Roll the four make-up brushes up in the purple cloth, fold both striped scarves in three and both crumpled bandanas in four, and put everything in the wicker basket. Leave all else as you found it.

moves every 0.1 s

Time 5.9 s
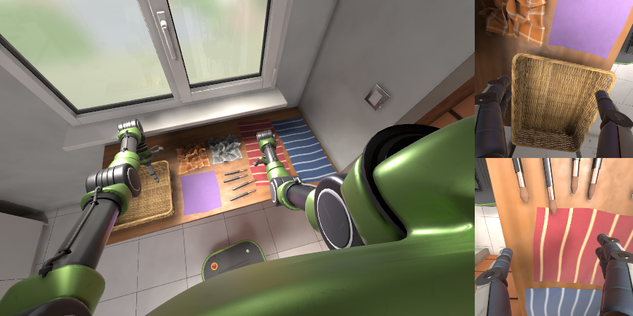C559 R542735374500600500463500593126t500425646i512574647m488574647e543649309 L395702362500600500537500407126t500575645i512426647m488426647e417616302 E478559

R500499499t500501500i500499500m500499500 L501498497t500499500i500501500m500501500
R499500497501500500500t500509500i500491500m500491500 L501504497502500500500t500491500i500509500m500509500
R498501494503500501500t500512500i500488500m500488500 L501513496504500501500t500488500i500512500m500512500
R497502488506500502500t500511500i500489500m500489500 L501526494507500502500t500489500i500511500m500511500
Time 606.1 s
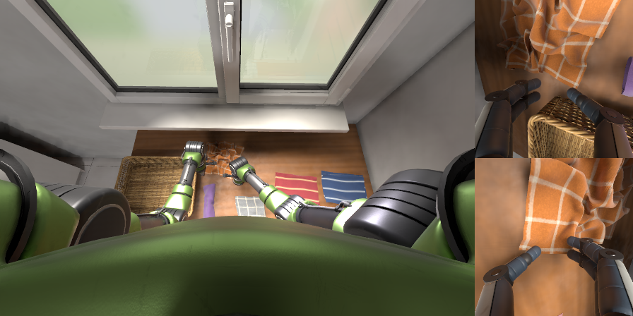C569 R503759329500591542501458591040t500471645i512528647m488528647e547655264 L453746340500594535499535406040t500529645i512472647m488472647e445656256 E500569

R505500498 L502519502
L501514501
R502500498t500498501 L501508500
hold
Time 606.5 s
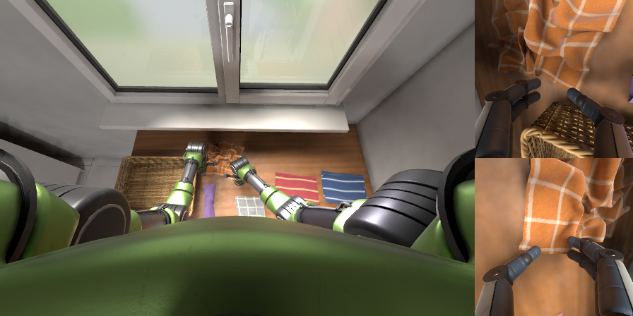C569 R503759329500591542501458591040t500471645i512528647m488528647e548656263 L453751341500594534499534406040t500529645i512472647m488472647e445656260 E500569

hold
hold
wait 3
L499499499
hold
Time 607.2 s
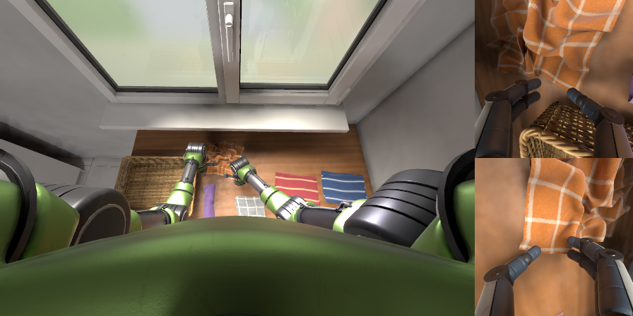C569 R503759329500591542501458591040t500471645i512528647m488528647e548656263 L453751340500594534499534406040t500529645i512472647m488472647e445656260 E500569

hold
hold
hold
L500502500
L500505500
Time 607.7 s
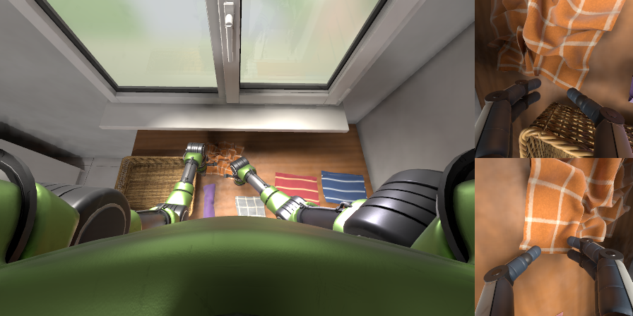C569 R503759329500591542501458591040t500471645i512528647m488528647e548656263 L452751340500594534499534406040t500529645i512472647m488472647e445656260 E500569

L500510499
L499513499
Rt500497501 L499515499
L499515500
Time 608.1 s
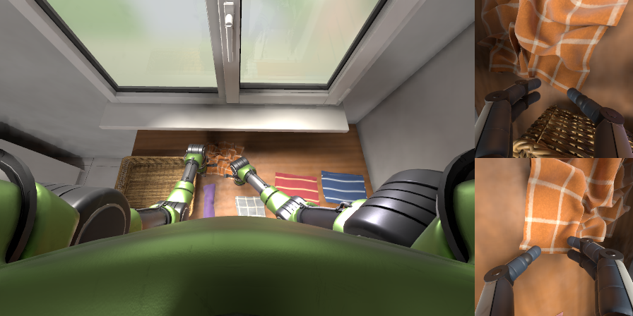C569 R503759329500591542501458591040t500471646i512528647m488528647e548656263 L452756340500594534499534406040t500529645i512472647m488472647e446656262 E500569

L499513499
L499510499
L500506499
hold
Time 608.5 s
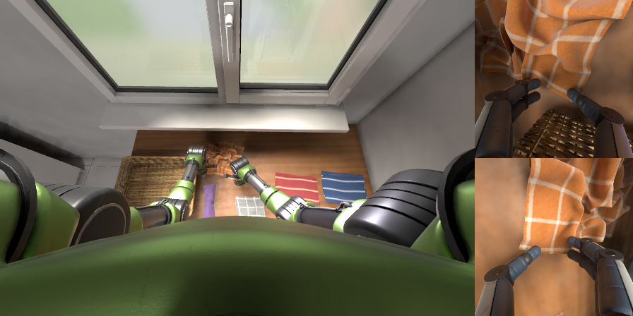C569 R503759329500591542501458591040t500471646i512528647m488528647e548656263 L452759340500594534499534406040t500529645i512472647m488472647e446656264 E500569

Rt500497500
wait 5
L500500500
hold
hold
hold
hold
R504501499 L503500499
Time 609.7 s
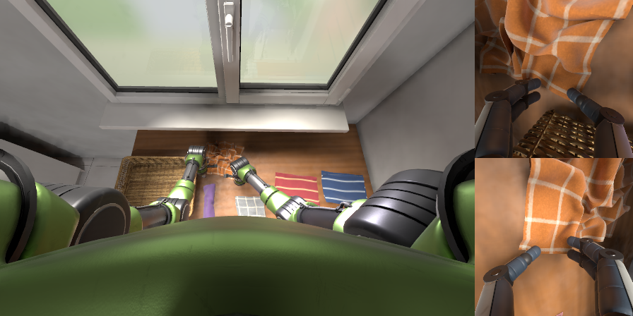C569 R503759329500591543501457591040t500471645i512528647m488528647e548656263 L452760341500594534499534406040t500529645i512472647m488472647e446656265 E500569

R509501499 L506500498t500500501
R516501499499500500500 L511500498
R522501500t500497501 L516500497
R526501500499500500500 L519500496
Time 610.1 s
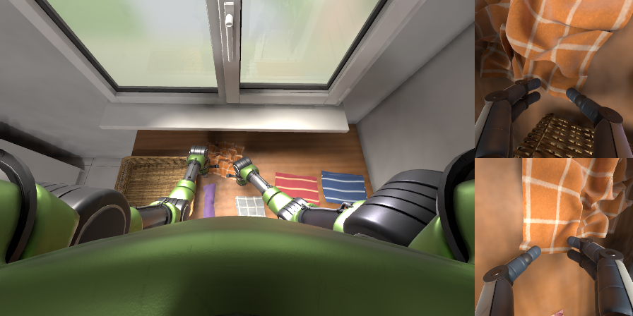C569 R508759329500591542501458591040t500471645i512528647m488528647e550656261 L455760340500594534499534406039t500528646i512472647m488472647e446656265 E500569

R529501500499500500500 L521500496
R530501499498500500500 L520500495t500502500
R530501499 L520500495
R531502499 L521500494
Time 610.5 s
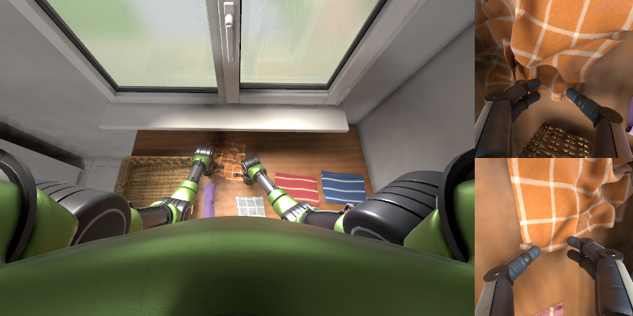C569 R516759329500592540501460592040t500471645i512528647m488528647e552656258 L461760339500594534499534406039t500528646i512472647m488472647e447656264 E500569

R531502499499500500500 L521500494t500502500
R532502499 L522500493t500503500
R532502498499500499500 L521500492
R532502497499501499500 L520500490
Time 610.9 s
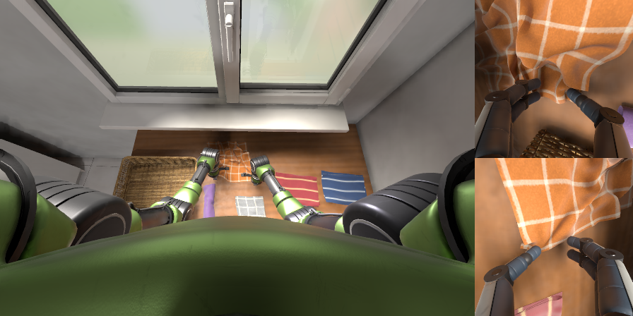C569 R526759329499592538501462592040t500471645i512528647m488528647e554656255 L468760337500594534499534406040t500529645i512472647m488472647e448656264 E500569

R530501497499501499500 L519501489
R528501496499500499500 L517501487
R525502495499500499500 L515500485
R523502492499500499500t500496501 L512500481
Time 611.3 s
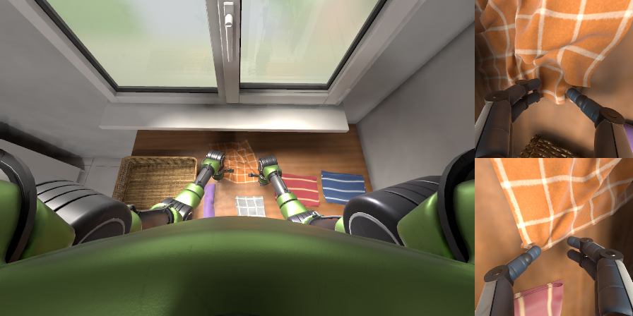C569 R537760328500593536501464593040t500471645i512528647m488528647e555656252 L475760333500594534499534406040t500529645i512472647m488472647e448656262 E500569

R521502489 L510500477
R519501486499500500500 L508500474t500502501
R516501485 L506501472
R512501486t500495501 L504500475
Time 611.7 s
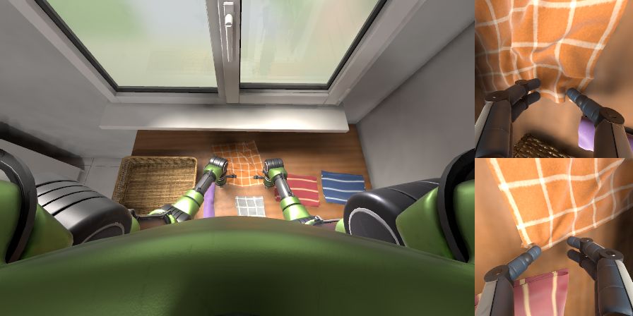C569 R543760324499594535501465594039t500472645i512528647m488528647e556656248 L478760325500594534499534406040t500529645i512472647m488472647e446656256 E500569

R508502489500500499500 L502501480
R505502493
L500501494
hold
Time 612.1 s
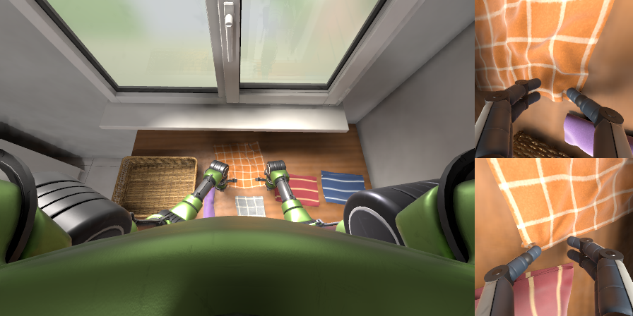C568 R545760322500594535501465594039t500472645i512528647m488528647e556656246 L479760320500594534499534406039t500529646i512472647m488472647e444656253 E500569

hold
Rt500494501
hold
R501501497 L500500498
R501501495 L499500496t500503501
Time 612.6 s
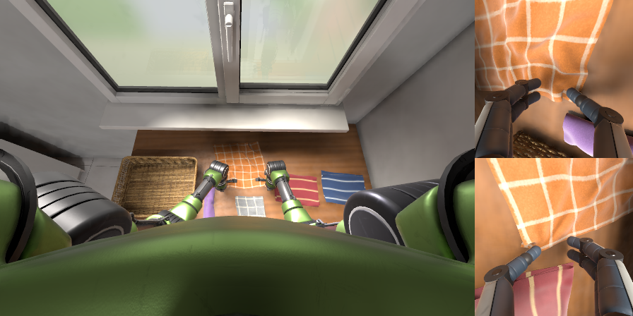C569 R545760321500594535501465594040t500471645i512528647m488528647e556656246 L479760320500594534499534406039t500529646i512472647m488472647e444656252 E500569

R501502492t500494501 L498501493t500504500
R500502488 L496501489
R500501485 L495501485
R501501483 L494500483
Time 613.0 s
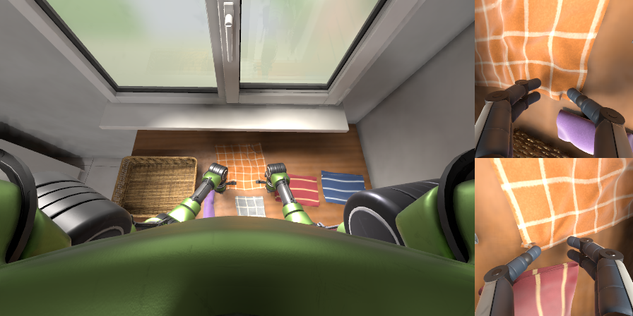C569 R545760318500594535501465594040t500471645i512528647m488528647e557656243 L478760317500594534500534406040t500529645i512472647m488472647e443656249 E500569

R501501483 L494500483t500503501
R501502482t500494501 L494500483
R501502485 L495501486
R501502488 L495501488
